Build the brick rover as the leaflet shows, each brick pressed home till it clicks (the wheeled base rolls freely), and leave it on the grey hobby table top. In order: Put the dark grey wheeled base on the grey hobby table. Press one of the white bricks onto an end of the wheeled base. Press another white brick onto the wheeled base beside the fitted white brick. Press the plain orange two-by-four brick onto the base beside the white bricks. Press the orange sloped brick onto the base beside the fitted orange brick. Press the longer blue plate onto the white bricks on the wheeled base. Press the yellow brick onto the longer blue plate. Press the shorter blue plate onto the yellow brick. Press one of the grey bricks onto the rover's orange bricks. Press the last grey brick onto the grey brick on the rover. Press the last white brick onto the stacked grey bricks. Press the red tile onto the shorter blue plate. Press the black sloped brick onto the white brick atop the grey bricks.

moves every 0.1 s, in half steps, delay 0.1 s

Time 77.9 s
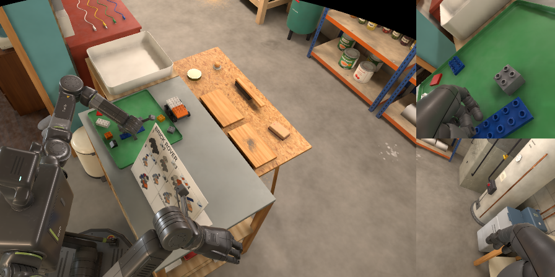C554 R518711314500600500600500503096t515488623i521606624m504606625r487607622l472604602e441707275 L423822488500600500554500416022t516479606i517429607m506456574r490460566l479461560e367749490

Lt501498500i501504501
Li500504501
Lt500496500i500504501
Lt500499500i500501500
Lt500494498i501506497m500500498r500500498l500500498
Lt501489496i502511495m501500497r500500497l501500497
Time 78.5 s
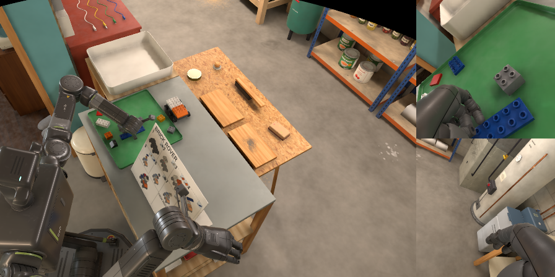C554 R518711314500600500600500503096t515488623i521606624m504606625r487607622l472604602e441707275 L423822488500600500554500416017t517476606i517433607m506456574r490460566l479461560e367749490

L499488498t501487495i502512494
L499464498t501486495i502514494m500500497r500500497l501499497
L516444513m500500497r500500497
L544434539m500500497l500500498
L574444566t501486494m500500497r500500497l500500498
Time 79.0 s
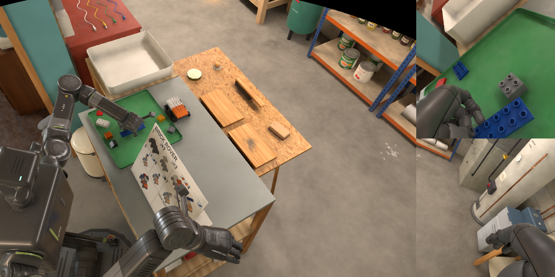C554 R518711314500600500600500503096t515488623i521606624m504606625r487607622l472604602e441707275 L426814491500600500554500416016t517475607i517433607m506456569r490460561l479460555e367749490

L593458585
L603472592m500500497r500499497l500499498
L606476595
L606476595m500500497r499499498l500499498e594526488
L605474593
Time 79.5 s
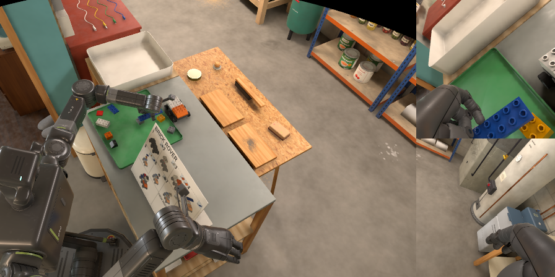C554 R518711314500600500600500503096t515488623i521606624m504606625r487607622l472604602e441707275 L447808510499600499554499416016t518475607i517433607m506456565r491459558l479460553e380754490

L603474592
L596478586t500486494m500499499r500499499l500499499
L583482574
L561488556
L539494535
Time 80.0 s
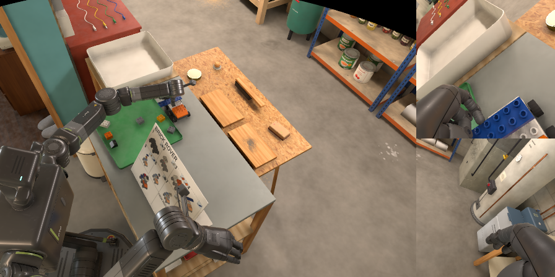C554 R518711314500600500600500503096t515488623i521606624m504606625r487607622l472604602e441707275 L471803531499600498554499416016t517475607i517433608m506455563r490458556l478458551e411758480

L517498517
L504500505
hold
hold
hold
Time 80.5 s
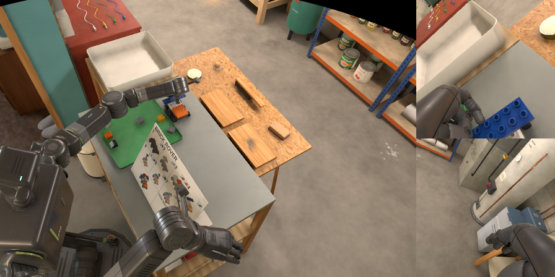C554 R518711314500600500600500503096t515488623i521606624m504606625r487607622l472604602e441707274 L473804533500600500554500416016t517475607i517433608m506455563r490458556l478458551e414758478

L497510499502504495500
L495524498503508490500
L493528498
L496520500
L499508498499500498500
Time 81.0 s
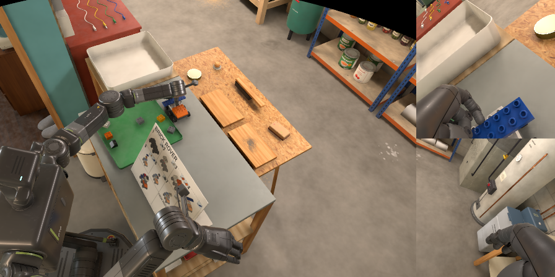C554 R518711314500600500600500503096t515488623i521606624m504606625r487607622l472604602e441707274 L473809533504600501551499414016t517475607i517433608m506455563r490458556l478458551e410760481

L501502497
L499502496
hold
L497502499
L497500499
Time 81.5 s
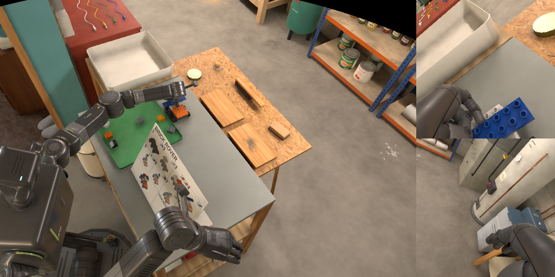C554 R518711314500600500600500503096t515488623i521606624m504606625r487607622l472604602e441707275 L473810533505600500551498414016t517475607i517433607m506455563r490458556l478458551e410760481

hold
hold
Lt500489496i502511496r500499500
Lt500496499i501504499
L497498497t500501500i500499500r500501500
Lt500502500r500501500
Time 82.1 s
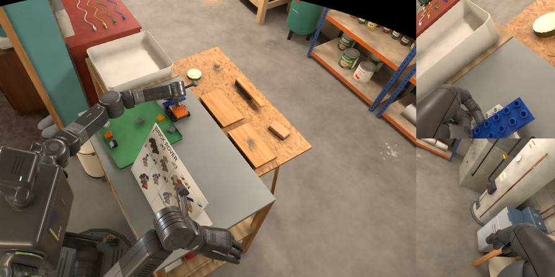C554 R518711314500600500600500503096t515488623i521606624m504606625r487607622l472604602e441707275 L473810533505600500551498414016t517475607i517433608m506455563r490457556l478458551e410760480

Lt499503500i499498500
Lt499503500i499497500
Lt499506501i499493500m500500502r500500501l500501501
Lt498508501i499490500m500501506r500502503
Lt498507500i499491500m500502507r500501506l501502505
